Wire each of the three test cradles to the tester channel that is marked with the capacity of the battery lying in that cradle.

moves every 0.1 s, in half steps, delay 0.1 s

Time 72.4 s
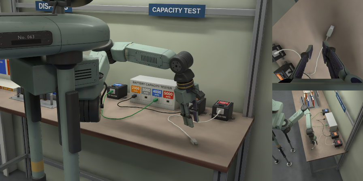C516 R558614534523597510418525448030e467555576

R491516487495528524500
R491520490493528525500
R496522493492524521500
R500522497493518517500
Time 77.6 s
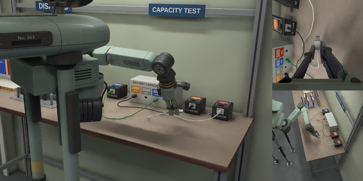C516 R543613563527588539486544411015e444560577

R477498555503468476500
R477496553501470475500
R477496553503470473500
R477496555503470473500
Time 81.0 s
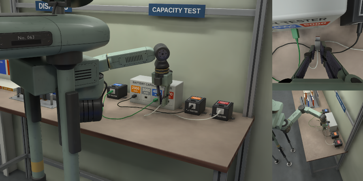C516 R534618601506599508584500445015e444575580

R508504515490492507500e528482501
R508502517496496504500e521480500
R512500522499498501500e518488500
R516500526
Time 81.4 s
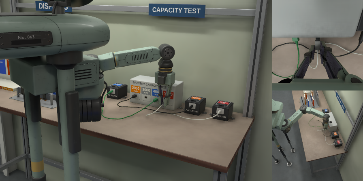C516 R536619604500600500587500451015e450572581

R516500529
R516500529
R517500528
R516500526
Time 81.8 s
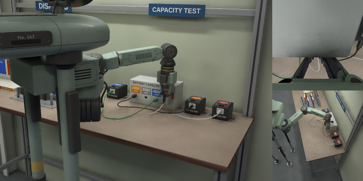C516 R539619609499600498587501451015e455571581

R512500522
hold
hold
R505500509
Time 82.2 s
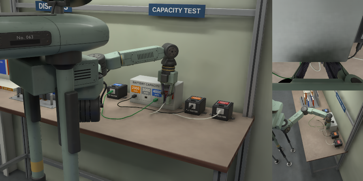C516 R539619610498600497587501450015e457571581

R500500500
R500500497
R499498499
hold
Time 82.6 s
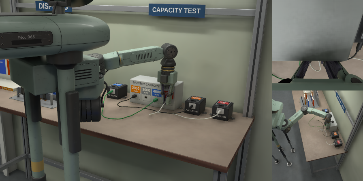C516 R539619610499600499587500451015e455571581

hold
R499498499501500499515
hold
hold
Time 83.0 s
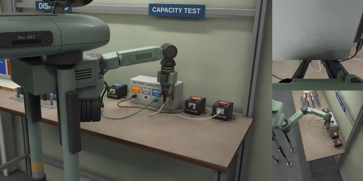C516 R539619609500600500587500451018e455571581

hold
hold
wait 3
R497492494
R492482485
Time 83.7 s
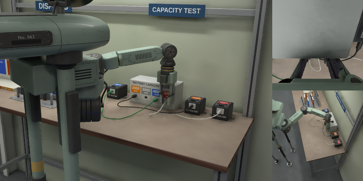C516 R539619609500600501587500451030e454571581

R484468471501500499500
R477458459504498496500
R469456447513500491500
R466458439522500486500
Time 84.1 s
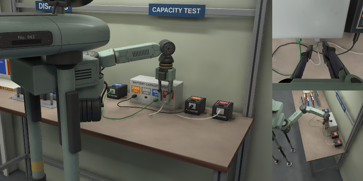C516 R536613604502600502587500451030e449568580

R465460434526500482500
R464460436527500479500
R465464437527500479500e421496472
R466468442524500481500
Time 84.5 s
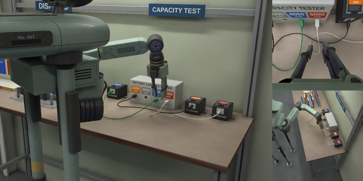C516 R529605592513598518587498451030e431563575

R473474452519500485500
R479478462516500488500
R487484474512500492500
R491492484506500495500
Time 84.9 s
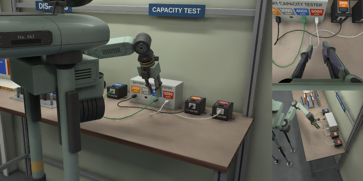C516 R522598580526590536587495450030e419563570

R496496493
hold
R500500500500500500500
hold
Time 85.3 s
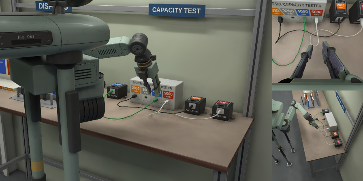C516 R521597578528588538586494450030e417563568

hold
hold
hold
hold
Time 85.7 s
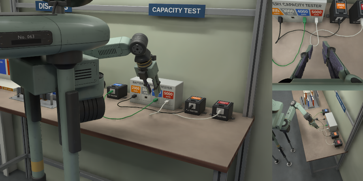C516 R521597578528588539586494450030e417563568

hold
hold
hold
hold
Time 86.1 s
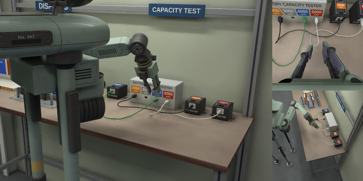C516 R521597578528588539586494450030e417563568

done
